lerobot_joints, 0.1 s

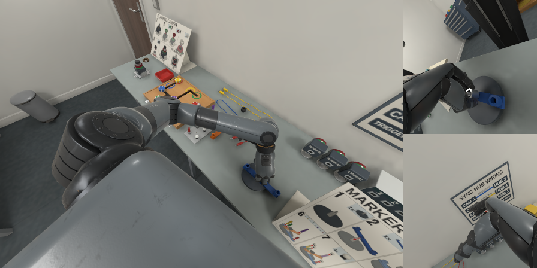R joints 6 68 38 127 -108 78 -83, 493 -276 500, 59 67 -45, 70 -70 -12, 96, tips 17 -13 122, 29 106 123, 6 107 125, -18 107 121. L joints 44 35 -63 109 88 -72 -80, 386 -52 57, 12 -18 -98, 83 55 0, 19, tips 16 -27 124, 25 -63 125, 6 -63 125, -14 -43 56. Torso joints 745. Base. Head 37 57. Camera 106 42 636, 43 33 -84, 61 -79 0
{"right_j1.pos": 5.8, "right_j2.pos": 67.7, "right_j3.pos": 38.3, "right_j4.pos": 126.7, "right_j5.pos": -108.3, "right_j6.pos": 77.9, "right_j7.pos": -82.6, "right_grip.pos": 100, "right_thumb_x.pos": 16.8, "right_thumb_y.pos": -12.7, "right_thumb_z.pos": 121.9, "right_index_x.pos": 29.1, "right_index_y.pos": 106.0, "right_index_z.pos": 123.5, "right_middle_x.pos": 5.6, "right_middle_y.pos": 107.0, "right_middle_z.pos": 124.6, "right_ring_x.pos": -18.0, "right_ring_y.pos": 106.8, "right_ring_z.pos": 121.1, "left_j1.pos": 44.4, "left_j2.pos": 34.9, "left_j3.pos": -62.5, "left_j4.pos": 109.3, "left_j5.pos": 88.0, "left_j6.pos": -72.5, "left_j7.pos": -80.4, "left_grip.pos": 20, "left_thumb_x.pos": 16.2, "left_thumb_y.pos": -27.0, "left_thumb_z.pos": 123.7, "left_index_x.pos": 24.9, "left_index_y.pos": -62.7, "left_index_z.pos": 124.9, "left_middle_x.pos": 5.6, "left_middle_y.pos": -62.6, "left_middle_z.pos": 124.8, "left_ring_x.pos": -13.6, "left_ring_y.pos": -42.9, "left_ring_z.pos": 56.4, "t1.pos": 745.2, "forward.pos": 0.0, "left.pos": 0.0, "turn_left.pos": 0.0, "pan.pos": 37.4, "tilt.pos": 57.4}

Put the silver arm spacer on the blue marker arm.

{"right_j1.pos": 5.8, "right_j2.pos": 67.7, "right_j3.pos": 38.3, "right_j4.pos": 126.7, "right_j5.pos": -108.3, "right_j6.pos": 77.8, "right_j7.pos": -82.6, "right_grip.pos": 100, "right_thumb_x.pos": 16.8, "right_thumb_y.pos": -12.7, "right_thumb_z.pos": 121.9, "right_index_x.pos": 29.1, "right_index_y.pos": 105.9, "right_index_z.pos": 123.5, "right_middle_x.pos": 5.6, "right_middle_y.pos": 107.0, "right_middle_z.pos": 124.6, "right_ring_x.pos": -18.0, "right_ring_y.pos": 106.8, "right_ring_z.pos": 121.1, "left_j1.pos": 44.0, "left_j2.pos": 34.5, "left_j3.pos": -63.1, "left_j4.pos": 108.4, "left_j5.pos": 87.5, "left_j6.pos": -71.9, "left_j7.pos": -81.2, "left_grip.pos": 5, "left_thumb_x.pos": 18.0, "left_thumb_y.pos": -37.8, "left_thumb_z.pos": 121.5, "left_index_x.pos": 25.0, "left_index_y.pos": -57.1, "left_index_z.pos": 123.6, "left_middle_x.pos": 5.6, "left_middle_y.pos": -57.7, "left_middle_z.pos": 122.6, "left_ring_x.pos": -13.5, "left_ring_y.pos": -43.0, "left_ring_z.pos": 56.4, "t1.pos": 745.2, "forward.pos": 0.0, "left.pos": 0.0, "turn_left.pos": 0.0, "pan.pos": 37.4, "tilt.pos": 57.4}
